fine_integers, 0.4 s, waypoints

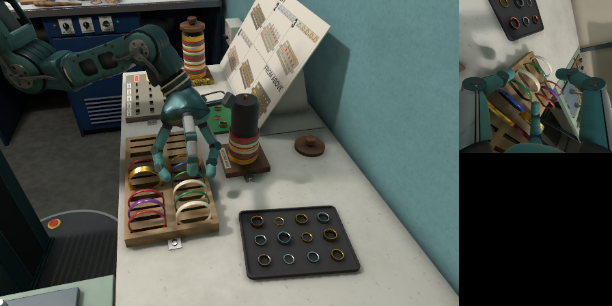R 504 -241 901, 4 -76 -65, -78 -43 45, 80, tips 0 -48 153, 41 24 152, -42 24 153. Base. Camera 536 -700 1325, 7 76 -64, 100 -8 1
50389,-24055,90062,21137,-9969,5136,7959,0,-4846,15255,4121,2379,15231,-4178,2412,15271,0,0,0

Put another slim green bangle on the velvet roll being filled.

50190,-23792,88409,20361,-9165,5492,7936,0,-4826,15253,4061,2354,15248,-4170,2366,15268,-1,-3,0
